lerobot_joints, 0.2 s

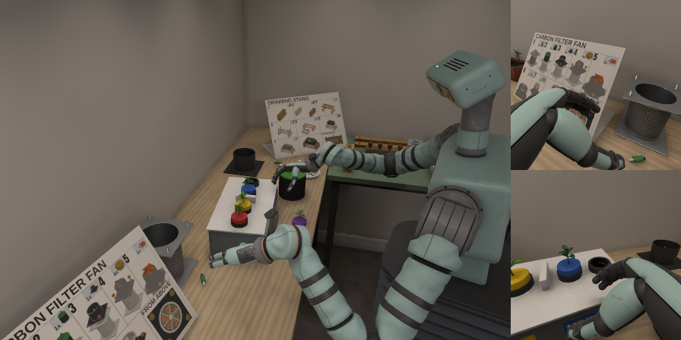R joints 45 35 -33 106 46 -75 112, 579 -65 158, 24 67 -70, 94 -34 0, 63, tips 13 1 105, 18 77 105, 3 77 105. L joints 14 35 14 125 45 -94 114, 514 381 192, 66 -38 -65, -50 -87 0, 63, tips 13 -1 105, 20 -77 105, 5 -77 106. Torso joints 248. Base. Camera 79 978 829, 45 -76 -47, -87 -50 -1
{"right_j1.pos": 44.9, "right_j2.pos": 34.6, "right_j3.pos": -33.4, "right_j4.pos": 106.4, "right_j5.pos": 46.1, "right_j6.pos": -74.6, "right_j7.pos": 112.2, "right_grip.pos": 78, "right_thumb_x.pos": 13.2, "right_thumb_y.pos": 1.5, "right_thumb_z.pos": 104.8, "right_index_x.pos": 18.2, "right_index_y.pos": 76.7, "right_index_z.pos": 105.3, "right_middle_x.pos": 3.5, "right_middle_y.pos": 77.3, "right_middle_z.pos": 105.4, "left_j1.pos": 13.5, "left_j2.pos": 34.8, "left_j3.pos": 14.0, "left_j4.pos": 125.1, "left_j5.pos": 45.5, "left_j6.pos": -93.7, "left_j7.pos": 114.5, "left_grip.pos": 78, "left_thumb_x.pos": 13.2, "left_thumb_y.pos": -1.4, "left_thumb_z.pos": 104.6, "left_index_x.pos": 20.3, "left_index_y.pos": -76.9, "left_index_z.pos": 105.3, "left_middle_x.pos": 5.2, "left_middle_y.pos": -76.9, "left_middle_z.pos": 105.6, "t1.pos": 247.6, "forward.pos": 0.0, "left.pos": 0.0, "turn_left.pos": 0.0}

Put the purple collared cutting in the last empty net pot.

{"right_j1.pos": 38.0, "right_j2.pos": 41.2, "right_j3.pos": -34.0, "right_j4.pos": 114.4, "right_j5.pos": 48.3, "right_j6.pos": -67.5, "right_j7.pos": 107.0, "right_grip.pos": 78, "right_thumb_x.pos": 13.2, "right_thumb_y.pos": 1.4, "right_thumb_z.pos": 104.8, "right_index_x.pos": 18.1, "right_index_y.pos": 76.9, "right_index_z.pos": 105.3, "right_middle_x.pos": 3.5, "right_middle_y.pos": 77.5, "right_middle_z.pos": 105.4, "left_j1.pos": 13.6, "left_j2.pos": 34.8, "left_j3.pos": 13.9, "left_j4.pos": 125.0, "left_j5.pos": 45.3, "left_j6.pos": -93.7, "left_j7.pos": 114.5, "left_grip.pos": 79, "left_thumb_x.pos": 13.3, "left_thumb_y.pos": -1.2, "left_thumb_z.pos": 104.6, "left_index_x.pos": 20.3, "left_index_y.pos": -77.1, "left_index_z.pos": 105.3, "left_middle_x.pos": 5.1, "left_middle_y.pos": -76.2, "left_middle_z.pos": 105.6, "t1.pos": 247.8, "forward.pos": -0.1, "left.pos": 0.0, "turn_left.pos": 0.0}
